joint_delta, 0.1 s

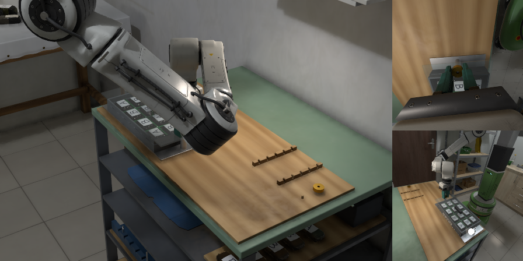R joints 37 47 -93 104 -132 98 144, 675 179 76, 0 0 -100, -98 -20 0, 25. Torso joints 495. Base. Camera 73 -993 871, 41 75 -52, 88 -47 1

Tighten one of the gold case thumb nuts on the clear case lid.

R498501500500501500499515 B500500500
